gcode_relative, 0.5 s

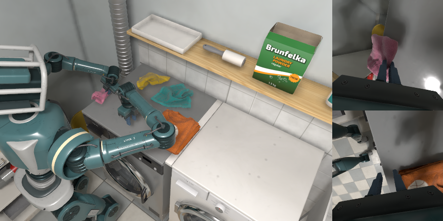R 403 -132 1000, 0 -1 -100, 100 0 0, 30. L 537 189 905, 0 41 -91, 1 -91 -41, 7. Base. Camera -153 -757 1998, 53 39 -75, 60 -80 1

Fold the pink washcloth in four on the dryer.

T2 G91 G1 X0.3 Y-48.8 Z-9.1 A5.5 B0.1 C0.1 S5.2
